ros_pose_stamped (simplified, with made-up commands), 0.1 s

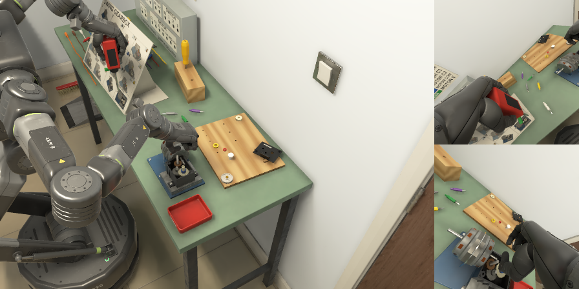R 396 -342 116, 6 -1 -100, 100 -1 6, 7, tips 17 31 106, 18 63 108, 6 44 74, -10 40 66, -22 39 59. L 320 -1 284, 0 0 -100, -98 17 0, 36, tips 15 -19 124, 21 -70 125, 4 -70 125, -13 -67 121, -27 -67 109. Base. Camera 47 -1082 992, 37 58 -72, 86 -51 3
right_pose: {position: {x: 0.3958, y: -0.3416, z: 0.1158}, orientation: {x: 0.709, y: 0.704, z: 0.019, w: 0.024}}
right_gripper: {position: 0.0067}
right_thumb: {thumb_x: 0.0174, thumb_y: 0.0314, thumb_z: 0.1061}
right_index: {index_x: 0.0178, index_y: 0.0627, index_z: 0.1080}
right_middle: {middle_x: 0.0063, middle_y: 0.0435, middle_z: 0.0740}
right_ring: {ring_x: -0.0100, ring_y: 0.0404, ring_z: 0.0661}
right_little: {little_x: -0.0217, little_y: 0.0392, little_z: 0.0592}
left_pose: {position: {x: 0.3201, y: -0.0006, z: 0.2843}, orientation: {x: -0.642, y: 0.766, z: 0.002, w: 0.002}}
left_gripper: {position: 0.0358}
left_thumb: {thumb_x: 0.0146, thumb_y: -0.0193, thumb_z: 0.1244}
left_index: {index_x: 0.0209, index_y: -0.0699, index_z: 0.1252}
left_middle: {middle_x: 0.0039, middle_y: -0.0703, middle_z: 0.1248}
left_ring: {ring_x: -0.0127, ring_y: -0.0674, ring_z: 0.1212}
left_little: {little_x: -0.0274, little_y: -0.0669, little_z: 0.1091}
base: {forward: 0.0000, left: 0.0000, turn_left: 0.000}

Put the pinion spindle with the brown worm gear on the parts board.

right_pose: {position: {x: 0.3760, y: -0.3419, z: 0.1065}, orientation: {x: 0.709, y: 0.705, z: 0.023, w: 0.025}}
right_thumb: {thumb_x: 0.0177, thumb_y: 0.0316, thumb_z: 0.1062}
right_index: {index_x: 0.0177, index_y: 0.0624, index_z: 0.1079}
right_middle: {middle_x: 0.0063, middle_y: 0.0437, middle_z: 0.0738}
right_ring: {ring_x: -0.0102, ring_y: 0.0403, ring_z: 0.0653}
right_little: {little_x: -0.0214, little_y: 0.0391, little_z: 0.0588}
left_pose: {position: {x: 0.3196, y: -0.0004, z: 0.2854}, orientation: {x: -0.642, y: 0.766, z: 0.001, w: 0.002}}
left_gripper: {position: 0.0206}
left_thumb: {thumb_x: 0.0157, thumb_y: -0.0575, thumb_z: 0.1112}
left_index: {index_x: 0.0202, index_y: -0.0485, index_z: 0.1182}
left_middle: {middle_x: 0.0043, middle_y: -0.0574, middle_z: 0.1198}
left_ring: {ring_x: -0.0118, ring_y: -0.0618, ring_z: 0.1195}
left_little: {little_x: -0.0273, little_y: -0.0668, little_z: 0.1091}
base: {forward: 0.0000, left: 0.0001, turn_left: 0.000}
